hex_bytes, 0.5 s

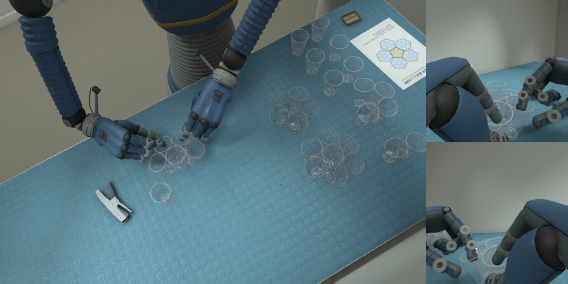R -330 1052 497, 81 59 6, 41 -47 -78, 8, tips 26 50 198, 29 99 200, 11 70 119, -19 65 106. L -228 1050 526, -60 75 -29, 4 40 92, 7, tips 26 -51 198, 29 -99 200, 11 -70 119, -18 -65 106. Camera 1134, -11 90 41, 99 12 0

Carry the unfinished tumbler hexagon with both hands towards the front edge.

8057FE808800800800F7A7FF81D8008017CD8008008008008008008008068057E5800800800F8C7FE7DD7FF806823800800800800800800800
